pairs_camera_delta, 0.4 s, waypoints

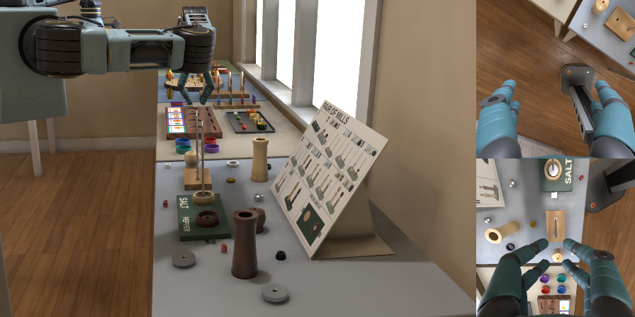R -120 -171 1440, -1 95 31, -99 3 -13, 21, tips 19 -18 131, 19 18 131, -19 18 131, -19 -18 131. L -441 -296 1552, -1 95 31, 62 25 -75, 112, tips 19 66 131, 19 -66 131, -19 -66 131, -19 66 131. Base. Camera 542, 1 -95 -31

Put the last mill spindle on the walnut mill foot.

R: position x=+0 y=+59 z=+18 grip=+1 thumb thumb_x=+0 thumb_y=-1 thumb_z=+0 index index_x=+0 index_y=+0 index_z=+0 middle middle_x=+0 middle_y=+0 middle_z=+0 ring ring_x=+0 ring_y=+0 ring_z=+0 | L: position x=+0 y=+0 z=+0 rotation rx=+0.1 ry=+0.0 rz=+0.1 | base forward=+0 left=+0 turn_left=+0.0
